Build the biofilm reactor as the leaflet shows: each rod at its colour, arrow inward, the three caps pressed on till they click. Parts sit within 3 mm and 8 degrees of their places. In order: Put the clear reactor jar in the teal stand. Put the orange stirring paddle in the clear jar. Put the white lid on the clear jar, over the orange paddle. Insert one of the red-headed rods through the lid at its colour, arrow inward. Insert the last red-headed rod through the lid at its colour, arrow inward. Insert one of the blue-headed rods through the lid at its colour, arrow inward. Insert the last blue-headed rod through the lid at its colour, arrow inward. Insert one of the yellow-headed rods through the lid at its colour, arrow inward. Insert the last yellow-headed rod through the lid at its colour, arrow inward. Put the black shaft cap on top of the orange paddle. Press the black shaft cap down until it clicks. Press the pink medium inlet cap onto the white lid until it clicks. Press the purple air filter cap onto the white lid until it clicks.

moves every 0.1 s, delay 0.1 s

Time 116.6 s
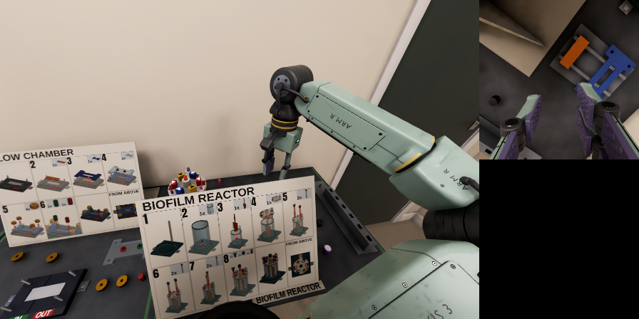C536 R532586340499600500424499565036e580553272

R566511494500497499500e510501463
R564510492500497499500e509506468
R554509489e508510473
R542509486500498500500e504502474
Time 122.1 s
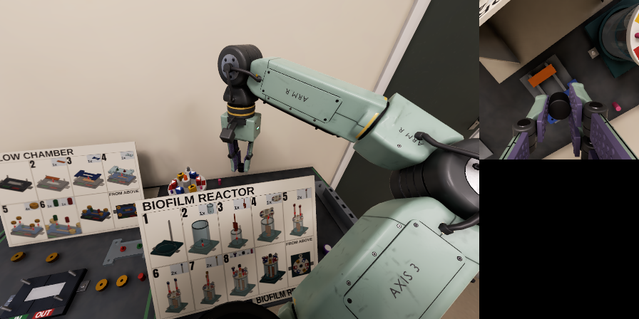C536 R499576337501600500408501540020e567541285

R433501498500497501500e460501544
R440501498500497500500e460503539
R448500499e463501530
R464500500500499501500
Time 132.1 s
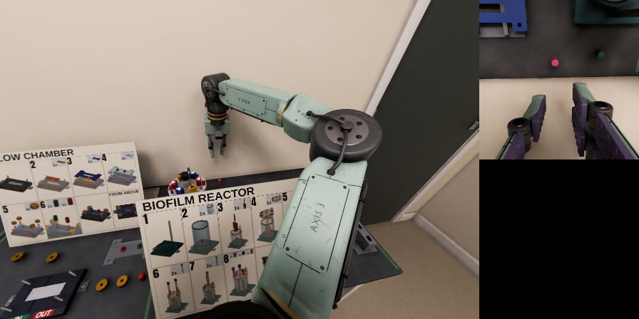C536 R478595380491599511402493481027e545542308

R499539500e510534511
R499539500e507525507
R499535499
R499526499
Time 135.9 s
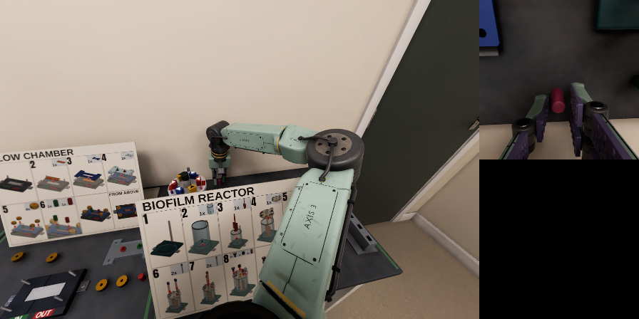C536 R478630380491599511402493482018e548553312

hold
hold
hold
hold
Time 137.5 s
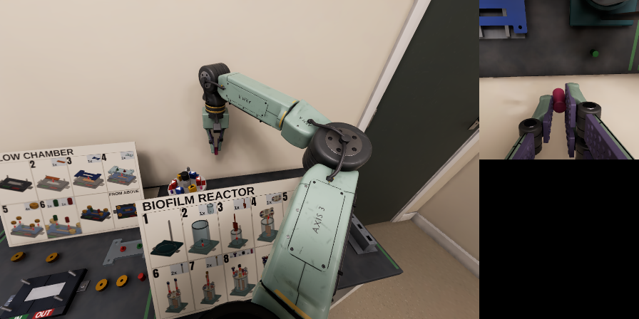C536 R478586378491599511402493482012e546549311

R493484453e516500489
R492484441e518501487
R492487437e518496483
R492489436e515490481
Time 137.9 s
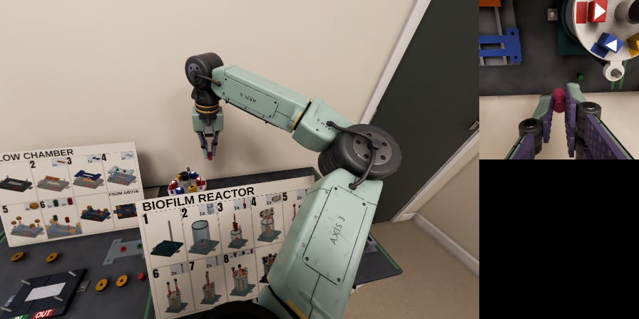C536 R475579357491599512402494482012e553548306

R492494442e512491483
R494500453e509495487
R496505469e506499493
R497507484e504501497
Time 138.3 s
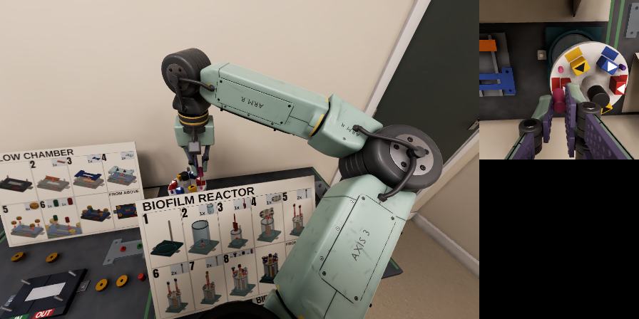C536 R473577335491599512402494482012e559544298

R498506494
R500503498
hold
R500500500
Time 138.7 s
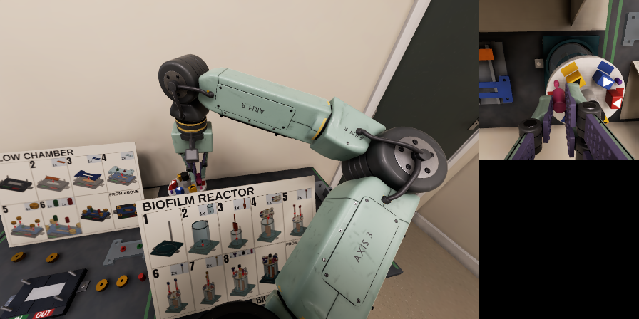C536 R472579332491599511402493482012e560544297

hold
R500505501499500499500
R500510501499500498500
R500513500
R500513500500500499500
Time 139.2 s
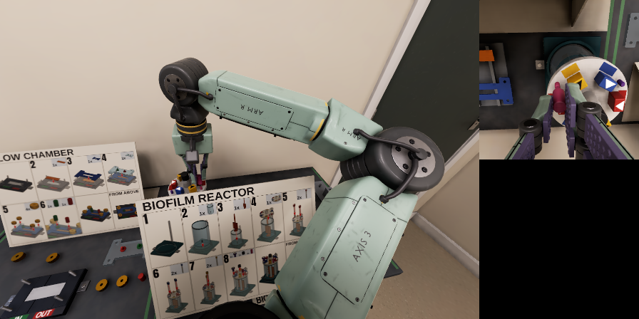C536 R472581332492599510402494482012e559545298

R501511500
R500510500
R500510500
R500509500
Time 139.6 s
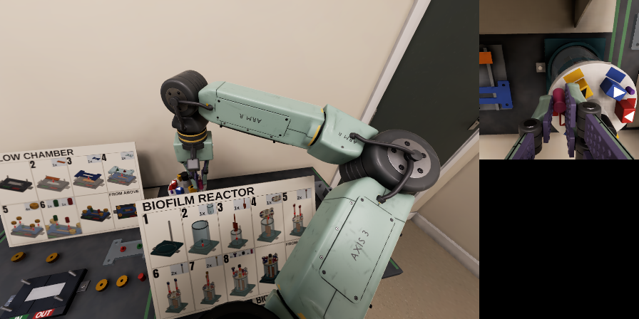C536 R472586332493599510402495482012e560547299

R500509500
hold
hold
R499504500
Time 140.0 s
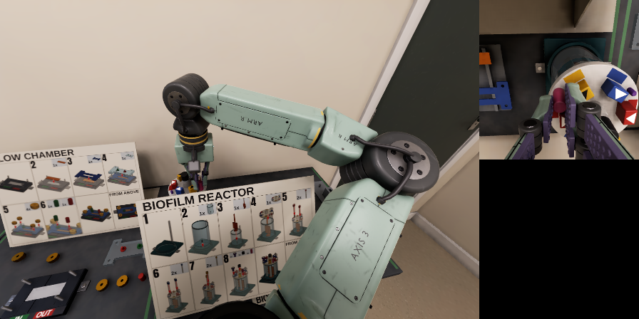C536 R472587332493599510402495482012e560547299

R499501500
hold
R500500500500500500510
R500500500501500500509
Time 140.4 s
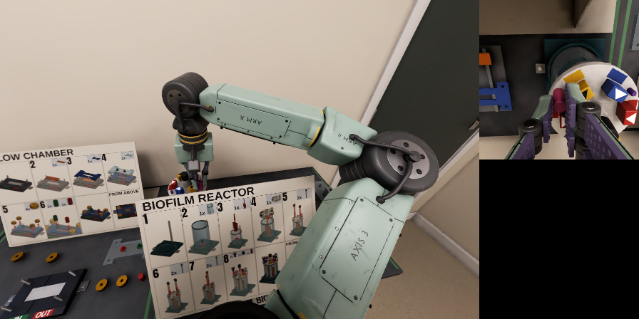C536 R472587332493599510402495482012e560547299

hold
R499501500
R499500500
R500495500
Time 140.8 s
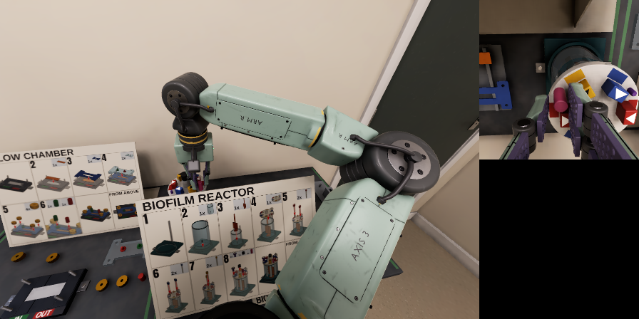C536 R472587332493599510402495482020e560547299

R501489501
R506486501
R515487502499501500500
R532490505
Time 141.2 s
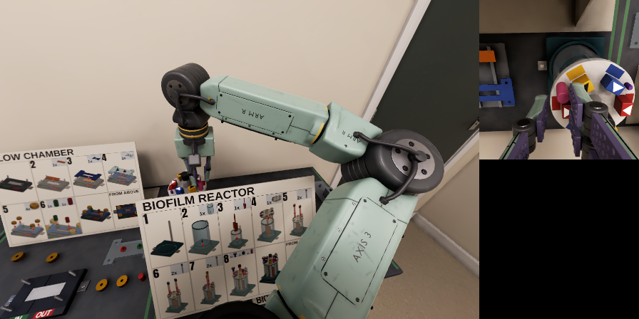C536 R474582332493599510402495482021e560546298

R546493507499502499517e524509477
R559495509499503499500e529513471
R565497510498503499500e529516470
R567500510498503499500e526512466
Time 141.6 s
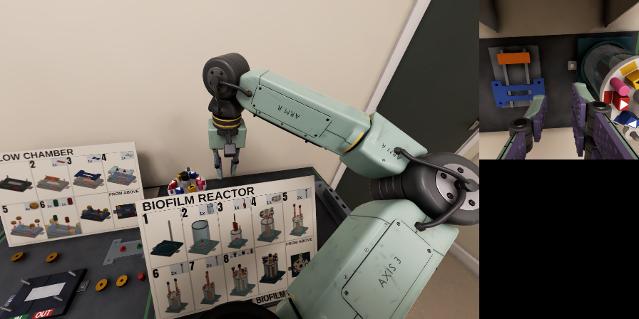C536 R495579336494599509401495485029e570550289

R568501510498504499500e521502461
R569500510499504498500e518503464
R568500510499503498500e514508474
R568501510498503499500e510500473
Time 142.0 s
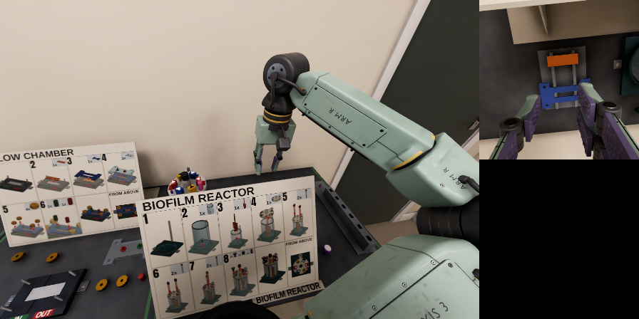C536 R524579340495600507401496490038e580554274

R567503509498504499500e507495473
R565506503499504498500e507501476
R562514496499504498500e509510477
R550523487499504498500e510513473
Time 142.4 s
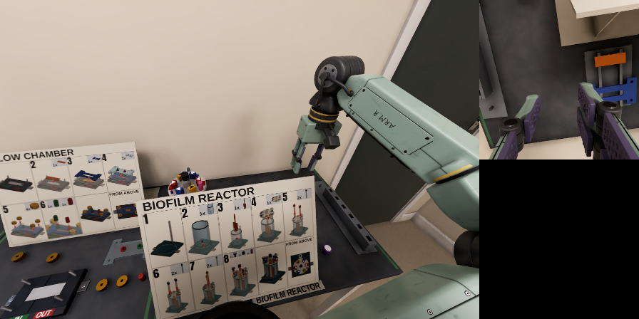C536 R553581342496600504400496496038e584555263

R540530477499504498500e508506463
R526538466499504498500e508509454
R515545457498504499500e508517451
R506549453498504499500
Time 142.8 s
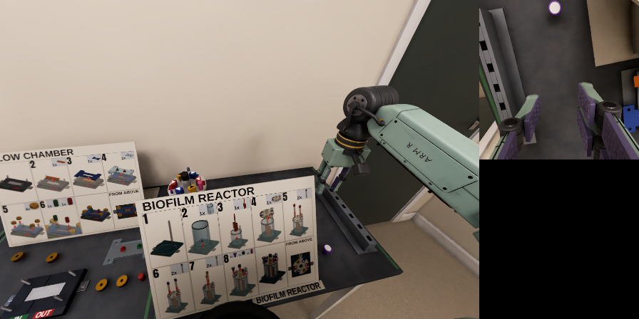C536 R568596331498600503400498502038e588559248

R501547455499503499500
R498543458499503499500
R498537462498502500500
R499526474498502500500
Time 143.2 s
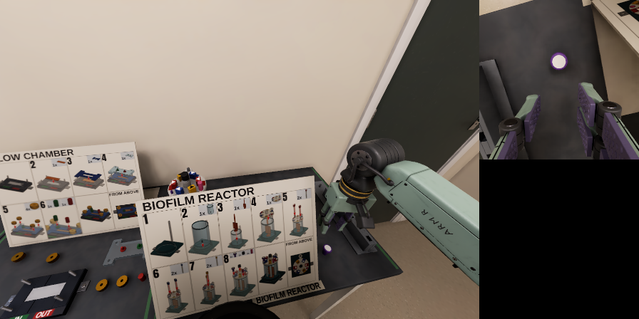C536 R568615312500600501400500507038e590571227

R500516484
R500508492
hold
hold
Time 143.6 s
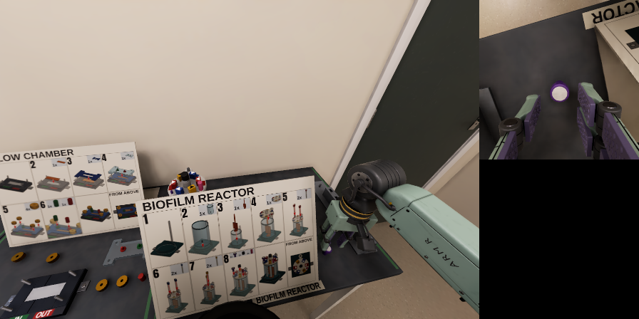C536 R568621306500600500400500508038e589575219

hold
R500504500
R499509500
R499516500
R499519500
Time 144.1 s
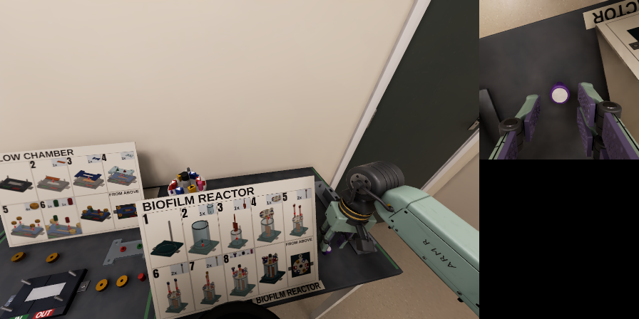C536 R568623306500600500400500508038e589576219

R500515500
R500509499
R500505499
hold
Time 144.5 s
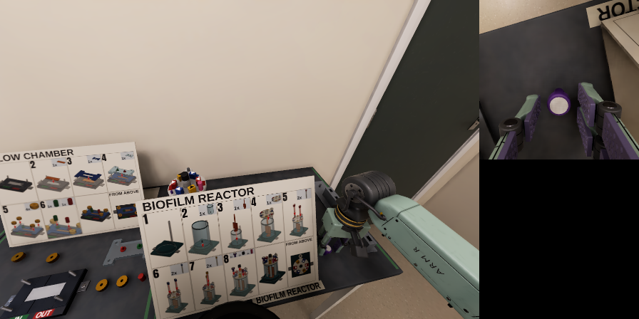C536 R568630306500600500400500508038e589579219

hold
R500500501500500500476
hold
hold
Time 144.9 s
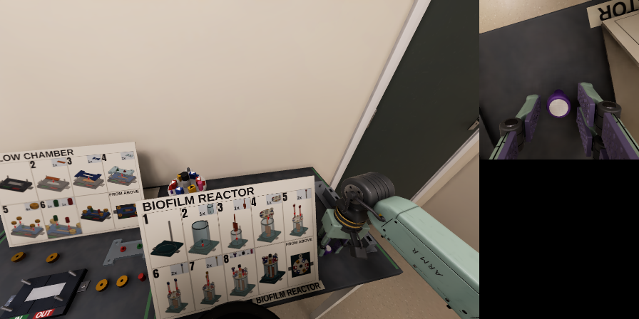C536 R568630306500600500400500508035e589580219

hold
hold
hold
hold
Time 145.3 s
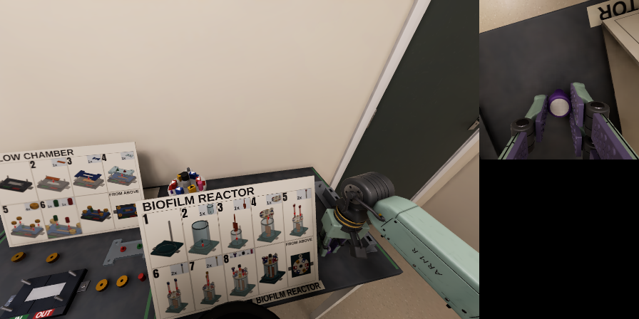C536 R568630306500600500400500508022e589580219

hold
R500493500
R500485502
R499472509
R497461518
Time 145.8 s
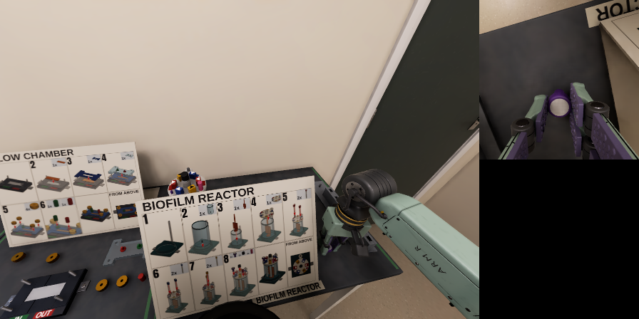C536 R568627306500600500400500508022e589578219

R496451528
R495448534
R494446539e497465542
R493448540e493465543
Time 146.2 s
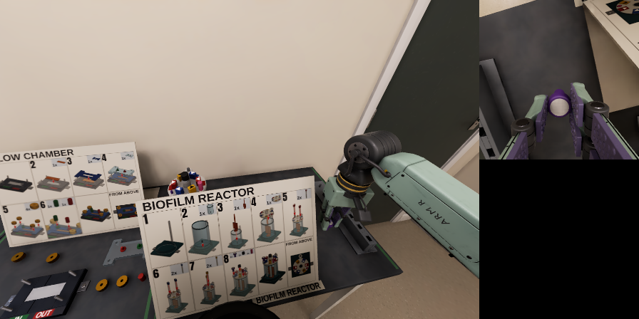C536 R566607317500600499400500508022e590567232

R492448540
R488449540
R480454535
R470458530e483479540
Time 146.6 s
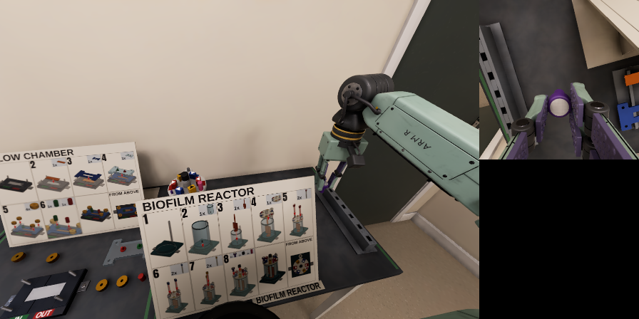C536 R562585334499600499400499508022e585553252

R459467520e484484534
R449476512e486489530
R441485503
R435493496
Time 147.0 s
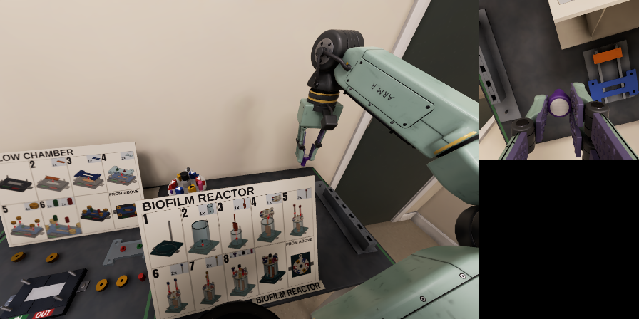C536 R546570343500600500400500508022e578545267

R436498491
R436500489e483484514
R436501489e483492523
R434501489e481497531
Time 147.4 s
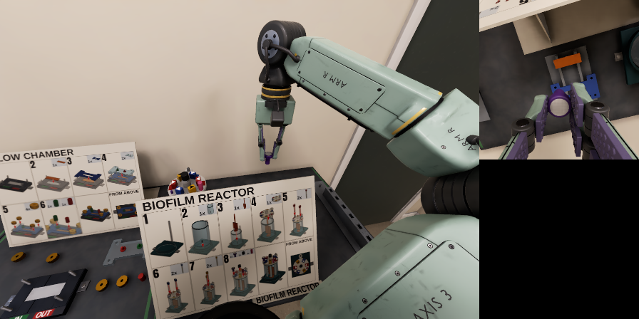C536 R518568340501600500400501508022e571538275

R434501489e478502538
R435500489e473498536
R433501488e468500540
R433502489e463501540
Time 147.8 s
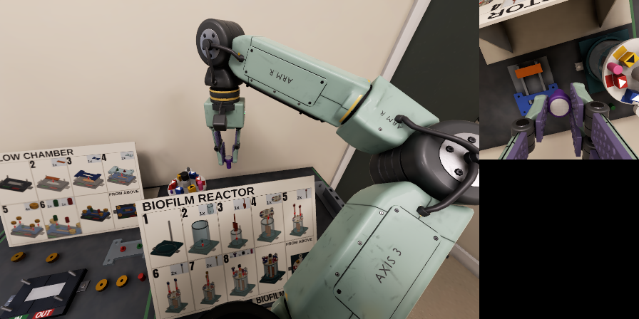C536 R490568335500600500400500508022e561537289

R434506490e459506542
R438510490e458505536
R450517492e466512531
R462522494e474515525
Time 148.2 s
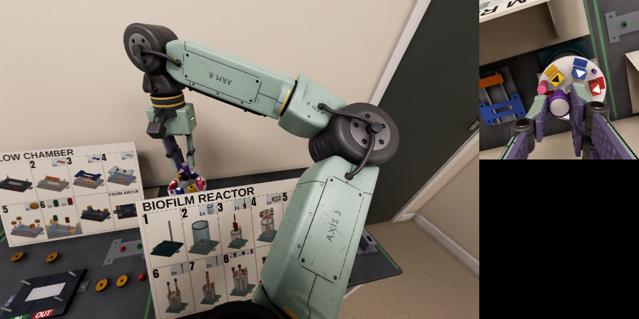C536 R462570330501600499400501508022e543538306

R478522497e486512515
R491517499e497507506
R498509500
hold
